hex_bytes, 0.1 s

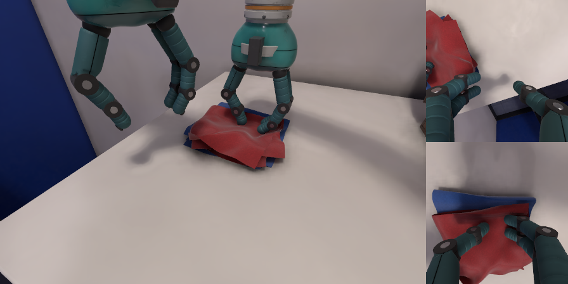R 69 172 308, 0 100 1, 90 0 -44, 22, tips 0 -20 145, 12 19 147, -12 19 147. L -76 108 223, 2 100 2, -79 2 -62, 49, tips 0 34 146, 12 -33 147, -12 -33 147. Base. Head 26 35. Camera 193, 0 58 82, 100 0 0

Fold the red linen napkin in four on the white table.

7FD8097D0800800800CEC8008008008008008008008008007FC7F58008008018269B5800800800800800800800800800800800800800800
